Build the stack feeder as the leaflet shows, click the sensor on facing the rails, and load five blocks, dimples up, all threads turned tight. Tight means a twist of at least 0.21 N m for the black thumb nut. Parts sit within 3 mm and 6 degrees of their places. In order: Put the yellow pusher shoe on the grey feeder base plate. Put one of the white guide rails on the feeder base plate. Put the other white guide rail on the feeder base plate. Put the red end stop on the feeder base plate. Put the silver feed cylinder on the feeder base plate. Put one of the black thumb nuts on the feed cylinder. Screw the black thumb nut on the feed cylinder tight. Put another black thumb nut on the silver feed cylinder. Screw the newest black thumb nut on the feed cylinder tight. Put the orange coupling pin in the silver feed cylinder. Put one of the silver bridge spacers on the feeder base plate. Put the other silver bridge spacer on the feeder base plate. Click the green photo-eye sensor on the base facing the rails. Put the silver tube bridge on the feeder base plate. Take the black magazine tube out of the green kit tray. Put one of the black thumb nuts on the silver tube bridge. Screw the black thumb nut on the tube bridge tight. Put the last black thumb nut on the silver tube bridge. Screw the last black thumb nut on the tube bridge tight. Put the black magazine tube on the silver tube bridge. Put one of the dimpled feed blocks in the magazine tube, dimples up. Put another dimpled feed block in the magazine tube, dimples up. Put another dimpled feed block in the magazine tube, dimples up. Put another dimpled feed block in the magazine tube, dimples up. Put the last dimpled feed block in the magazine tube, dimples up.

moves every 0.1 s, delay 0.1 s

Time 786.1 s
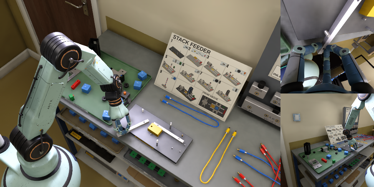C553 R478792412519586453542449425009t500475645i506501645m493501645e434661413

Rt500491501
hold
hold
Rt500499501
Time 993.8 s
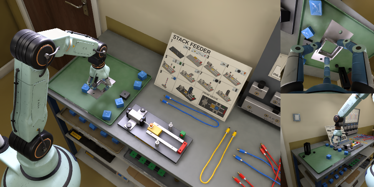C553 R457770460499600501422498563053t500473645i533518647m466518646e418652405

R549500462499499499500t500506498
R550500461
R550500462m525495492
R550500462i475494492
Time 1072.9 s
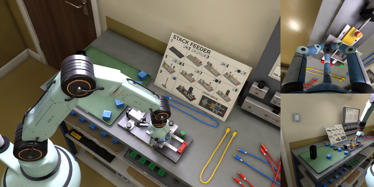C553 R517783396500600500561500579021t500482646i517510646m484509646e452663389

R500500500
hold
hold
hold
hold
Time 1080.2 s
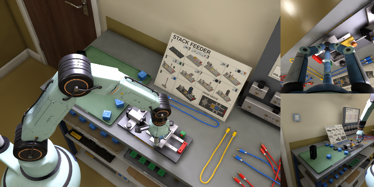C553 R517779397500600500533500594013t500485647i513506646m488507646e450662388

R500505500500560501500i501504502
R500505500500560500500i501505502
R500505500500560500500m496501502
R500505499500560501500m496502502
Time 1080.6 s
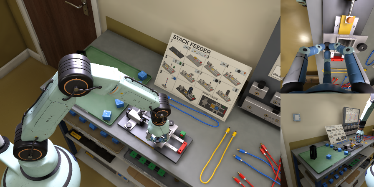C553 R517779397501600500594500533013t500485647i513506646m488507646e450662388

R501505499500560501500i501506502
R501505500500560500500
R500505500500560500500
R500505499500560501500i502506502m496503502
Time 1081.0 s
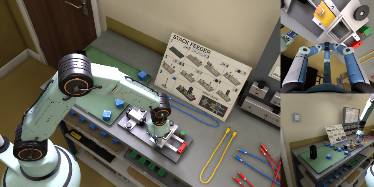C553 R517779397500600500585499447013t500485647i512507646m487507646e450662388

R500505499501560501500
R500505499500561500500i503506502
R500505499500560500500m496503502
R500505500500559500500
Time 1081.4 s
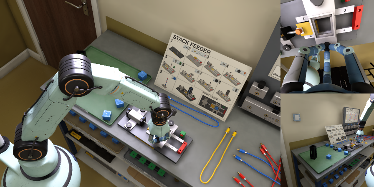C553 R517779397500600500512500401013t500485647i512507646m487507646e450662388

R500505499500560500500i504506502
R500505499500560500500
R500505499500559500500i505506503m496502503
R500504500500556500500i500498500m495501503
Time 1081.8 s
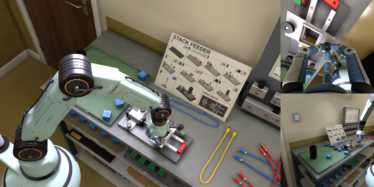C553 R517780396500600500430499429017t500485647i515512648m488509646e450662388

R500499501500534500500i498495499m494501503
R501494501500509500500m494500503
R501494500500479500500m498499501
R500497500500453499500i499499499m503498499
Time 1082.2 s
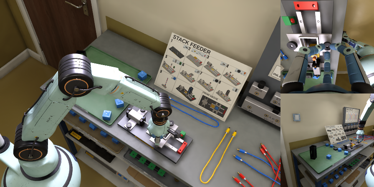C553 R517778396499600500414499449018t500485647i514508647m483509649e449661388

R500500500500443500500m504499498
R500500500500442500500m503499498
R500500500500442500500
R500500500500442500500
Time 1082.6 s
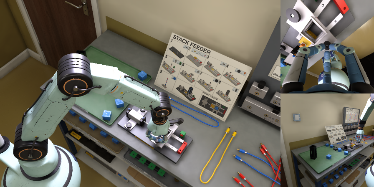C553 R517778397500600500473500404015t500485647i513508647m487508647e449661388

R500500500500440500500
R500500499500441500500
R500500499500441500500
R500501500500441500500
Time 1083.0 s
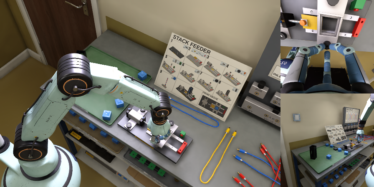C553 R517778396500600500559500419014t500485647i513508647m487508646e449661388

R500501500500442500500
R500500500500442500500
R500500500500441500500
R500500500499441500500
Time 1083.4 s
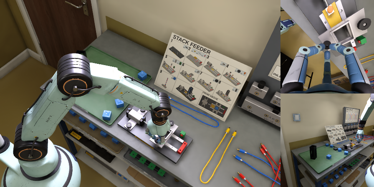C553 R517778396500600500600500495014t500485647i513508647m487508646e449661388

R500500500499441500500
R500500500500441500500
R500500500500441500500
R500500500499442500500
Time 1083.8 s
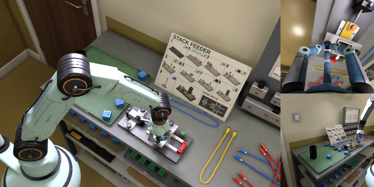C553 R517778396500600500557500582014t500485647i513508647m487508646e449661388

R500500500499441500500
R500500500500442501500
R500500500500442501500
R500501500500445500500
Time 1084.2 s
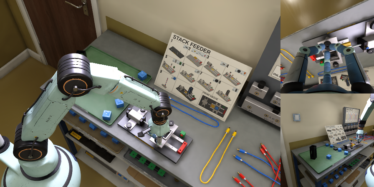C553 R517778396499600500472500596014t500485647i513508647m487508646e449661388

R500506500500466500500
R500510500500488500500
R500508500
hold
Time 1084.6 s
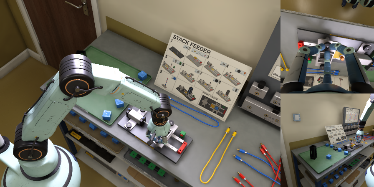C553 R517780397500600500444500583014t500485647i514508647m488507645e450662388

Rm499501502
Rm499501502
R499504499499505500500m498501502
R499505499499525500500m498501502
R499506500500547500500
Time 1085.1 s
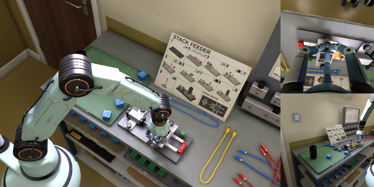C553 R517780397500600500447500585014t500485647i514508647m488507646e450662388

R500506499500558501500
R500505499500559501500m497501503
R500505500500560501500i498501500m496501503
R499505500500560501500
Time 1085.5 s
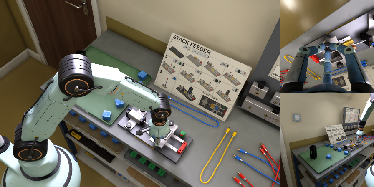C553 R517780397500600500521500598014t500485647i514507647m489507645e450662388

R499506499500559501500
R499506500500560501500m495502504
R499506500500560501500i498501500m494502504
R499506500500560501500m494503504
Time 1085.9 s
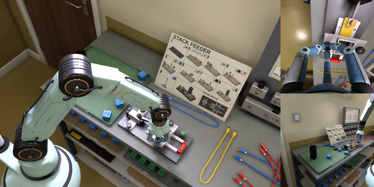C553 R517780396500600500590500544013t500484647i514507647m489507646e450662388

R499506500500559501500m493503504
R499506500501559500500t500501500i498500499
R500506500501560500500m492504504
R500506500501560501500i500500499
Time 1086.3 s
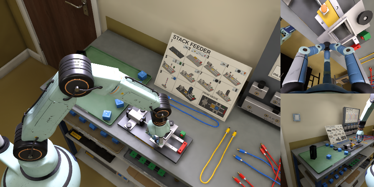C553 R517780396500600499591499458013t500485647i513508647m489506646e450662389

R500506500501560501500
R499506500500559500500i501500500m492505504
R499506501500560500500
R500506501501561500500m491505505
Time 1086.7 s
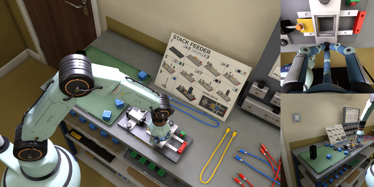C553 R517780396500600499525499403013t500485647i512508646m488506646e450662388

R500506500501561500500t500499500m491505505
R500506500500559500500
R500506500500559500500m491505505
R500505500500556500500m490505505
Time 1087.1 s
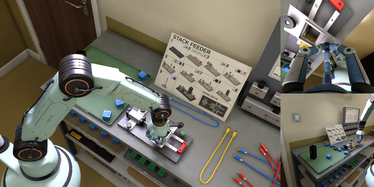C553 R517780396499600500440500420014t500485647i513508646m488507646e450662388

R500500500500535500500
R500496500500509500500
R500496501500478499500m497501501
R500497501500454499500m505497497
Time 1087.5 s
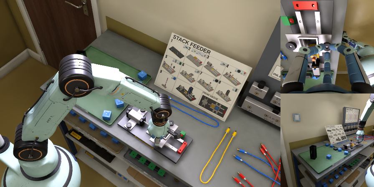C553 R517779396499600500411499455020t500485647i513508646m479512651e450662388

R500499500499443500500m507496496
R500500499499441500500
R500500500500441500500
R500500500500442500500
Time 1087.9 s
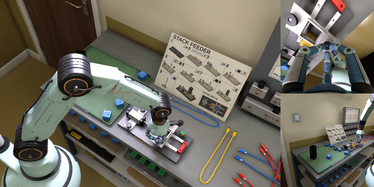C553 R517778396500600499464499407015t500485647i513508646m485508647e449661388

R500500500500441500500
R500500500500442500500m501500500
R500500499500442500500
R500501499500442501500
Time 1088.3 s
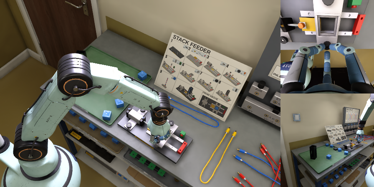C553 R517778397500600500559500420015t500485647i513508646m486508647e449661388

R500501500500441501500
R500500500500442500500
R500500500500441500500
R500500500500441500500
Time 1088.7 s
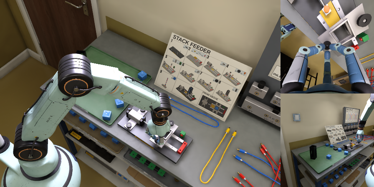C553 R517778396500600500600500496014t500485647i513508646m487508647e449661388

R500500500500442500500
R500500500500441500500
R500500500500441500500
R500500500500441500500
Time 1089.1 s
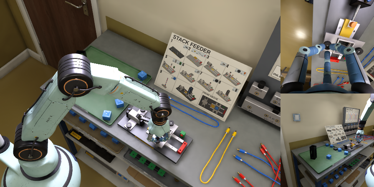C553 R517778396500600500574500568014t500485647i513508646m487508647e449661388

R500500500499441500500
R500500500499441500500
R500500500500442500500
R500501500500445500500
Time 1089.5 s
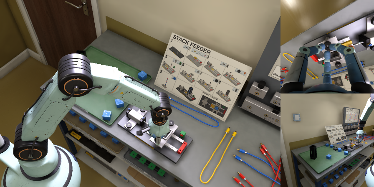C553 R517778396499600500482500598014t500485647i513508646m487508647e449661388

R500506500500466500500
R500510500500489500500
R500508500
Ri500500501
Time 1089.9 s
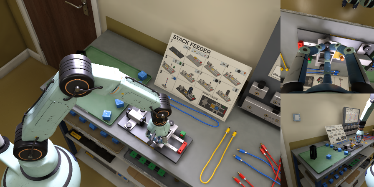C553 R517780397500600500444500583014t500485647i513508646m487508646e450662388

hold
hold
R500506499500525500500m499500501
R500505500500550500500
R500505500500559500500i501501502
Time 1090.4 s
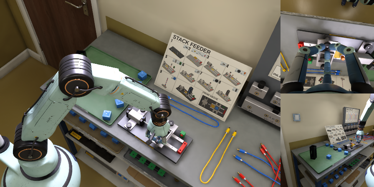C553 R517780397500600500466500594014t500485647i513507646m488508646e450662388

R500505500500560500500i501502502m498500502
R501505499500560501500
R501505499500560501500
R500506499500559500500i501503502
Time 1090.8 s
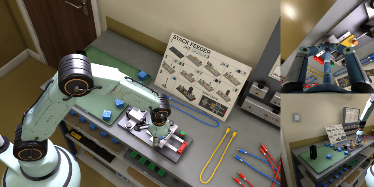C553 R517780397500600500552500586013t500485647i513506646m488507646e450662388

R500506500500560500500m497500502
R500506500500559501500i501504502
R500506499500560501500m496501502
R500506499500560501500i502505502
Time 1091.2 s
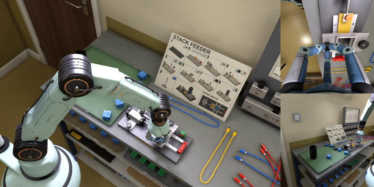C553 R517780397500600500599500514012t500485647i513505646m488507646e450662388

R500506500500560501500i502506502
R500506500500560500500
R500506500500561500500i502507502m496502502
R500506500500560501500i502507503
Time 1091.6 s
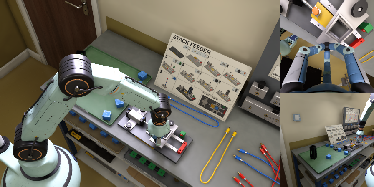C553 R517780397500600500580499440012t500485647i512506646m488507646e450662389

R500506500501559501500i503507503m495502503
R500506499501559500500
R500506499500560500500
R500506500500560500500i504507503
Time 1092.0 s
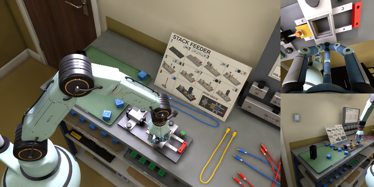C553 R517780397500600500503500400013t500485647i512507646m487507646e450662388

R500506500500560500500
R500506499500560500500i505506502m496502502
R500505499500556500500
R500500500500535500500i506505502
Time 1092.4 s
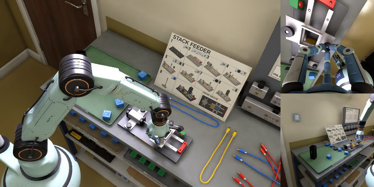C553 R517780397500600499424500435014t500485647i512508647m487508647e450662389

R500495500500509500500i500498500m495501503
R500494500500478500500i498495499m500499500
R500497500500454500500i497495498m503499498
R500500500500443500500
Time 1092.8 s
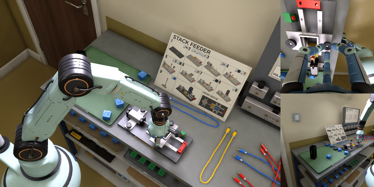C553 R517778396499600500415499447019t500485647i515511648m483509649e450662388

R500501500500441500500m502499499
R500500500500442500500
R500500500500441500500
R500500500500441500500
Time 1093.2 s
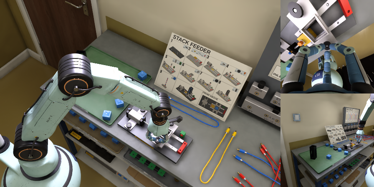C553 R517778397500600500486500401015t500485647i513508647m486508647e449661388

R500500499500441500500
R500500499500441500500
R500500500500442500500
R500500500500442501500
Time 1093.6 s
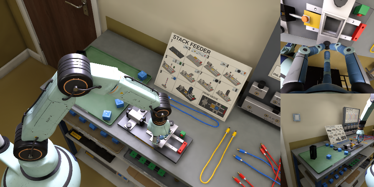C553 R517778396500600500577500436015t500485647i513508646m486507647e449661388

R500501500500441501500
R500501500500441500500
R500500500500442500500
R500500500500442500500
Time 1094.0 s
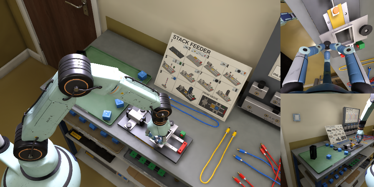C553 R517779396500600500598500519015t500485647i513508646m486507647e450661388

R500500500500441500500
R500500500500441500500
R500500500500441500500
R500500500500441500500
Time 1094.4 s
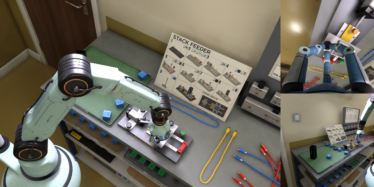C553 R517778396499600500556500583015t500485647i513508646m486507647e450661388

R500500500500442500500
R500500500500442499500
R500501500500445499500
R500506500499466500500
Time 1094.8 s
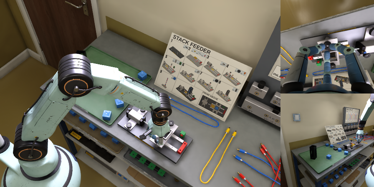C553 R517778396500600500461500592015t500485647i513508646m486507647e449661388

R500510500499488500500
R500508500
hold
hold
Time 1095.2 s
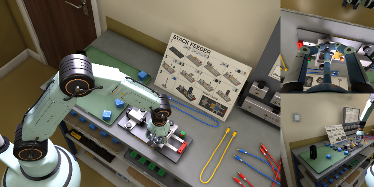C553 R517780397500600500443500582015t500485647i514508646m486507646e450662389

R500505500500525501500
R500506500500550500500i499500501
R500506500500559500500m501501501
R500506500500559500500i498501501
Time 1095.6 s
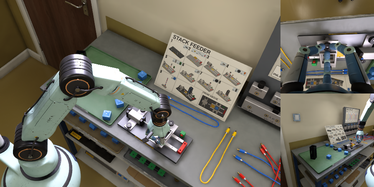C553 R517781397500600500476500597015t500484647i514507646m487507646e451662389

R500506499500559500500
R500506499500560500500t500501500
R500506500500560501500i498502501
R500506500500559501500i497502501
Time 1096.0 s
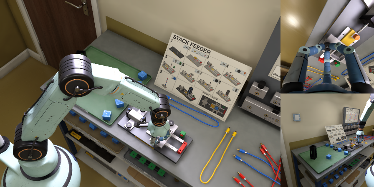C553 R517780397500600500561500579015t500484647i514507647m487507647e450662389

R500506500500559500500
R500506499500560500500m501502500
R501506499500560500500t500501499i497503500m501502500
R501506499500561500500
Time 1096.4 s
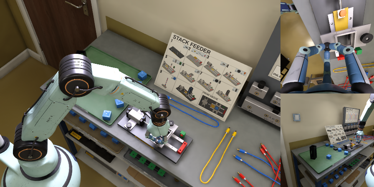C553 R517780397500600500600500492014t500485647i514506647m487507647e450662389

R500506499500560501500i497504500
R500506499500559501500m501503500
R500506499500560500500
R500506499500559500500i497505500
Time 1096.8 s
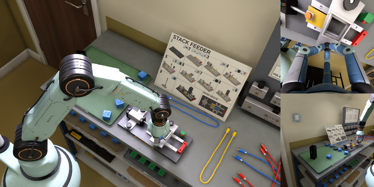C553 R517781397500600500565500424014t500485646i513506646m486507646e451662389

R500506499500560500500m502503501
R500506499500560500500t500499501
R500506499500560500500i498505501
R500506499501560500500
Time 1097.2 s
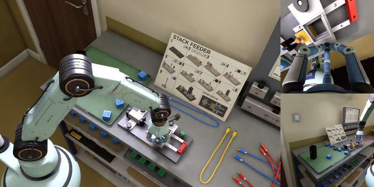C553 R517781397500600500482500402014t500486646i513507646m486507646e451662389

R500506499501560500500m502503501
R500505499500555501500
R500500499500535501500
R499496500500509500500
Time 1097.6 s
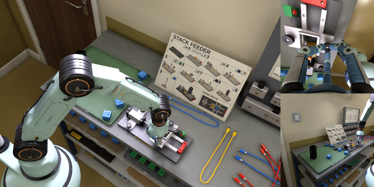C553 R517781397500600500413500450015t500485647i513508647m487509647e451662388

R499495500500479500500m501500500
R500497500500455500500i501497500m500498500
R501499500500444500500m499497500
R500500500500443500500
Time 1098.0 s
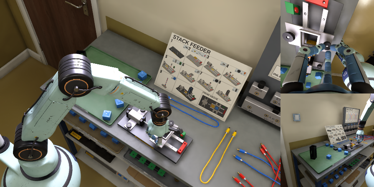C553 R517779397500600500436500423015t500485647i512510647m488509647e450662388

R500500500500443500500
R500500500500443500500
R500501500500443500500
R500501500500443500500
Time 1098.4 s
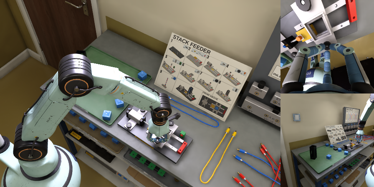C553 R517779397499600500507500400014t500485647i513508647m487508647e450662388

R500500499500442500500
R500500499500443500500
R500500500500443500500
R500500500500443500500
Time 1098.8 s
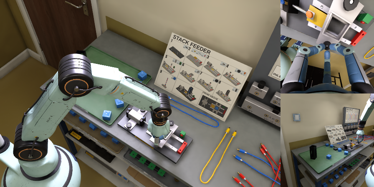C553 R517779396500600500581500442014t500485647i513508647m487508647e450662388

R500500500500443500500
R500500500500443500500
R500500500499443500500
R500500500499442500500
